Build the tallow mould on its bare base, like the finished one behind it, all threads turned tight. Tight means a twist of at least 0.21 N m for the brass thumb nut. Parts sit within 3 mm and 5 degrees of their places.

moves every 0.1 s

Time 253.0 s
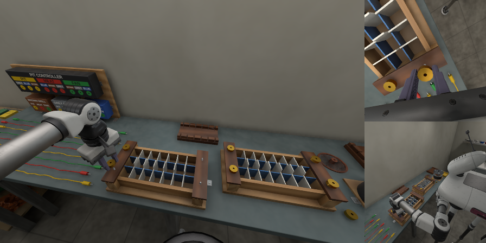C539 R435610326500600500455500411029e419549237

R500512500
R500508500
R500505500
R500505500
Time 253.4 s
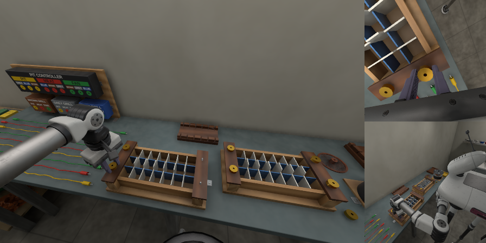C539 R435614326500600500455500411029e418550237

R500505500
hold
hold
R500501500500522500500
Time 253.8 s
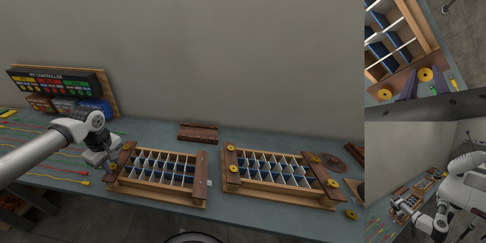C539 R435615326500600500455500411029e418551238

R500501500500544500500
R500501500500555500500
R500501500499556500500
R500501500499556500500
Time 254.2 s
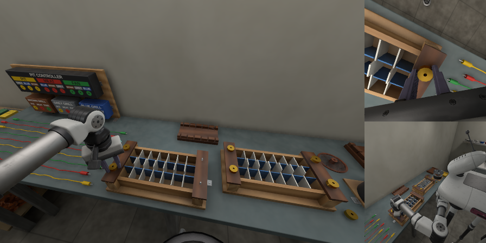C539 R435615326500600500413500451029e416557238

R500501500500556500500
R500501500500556500500
R500501500499556500500
R500501500499555500500
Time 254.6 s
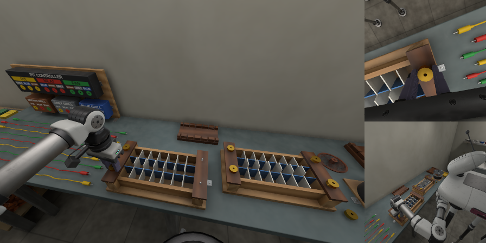C539 R435615326500600500408500538029e415562238

R500501500500555500500
R500501500500556500500
R500501500499556500500
R500501500499556500500
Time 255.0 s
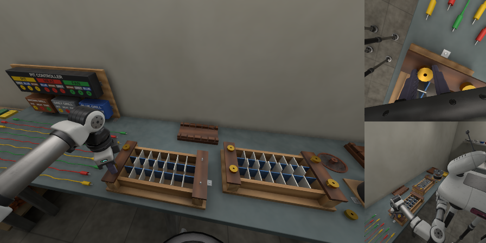C539 R435615326500600500462500593029e414567239

R500501500499556499500
R500501500499556499500e499504500
R500501500499555500500e501494501
R500501500500555500500
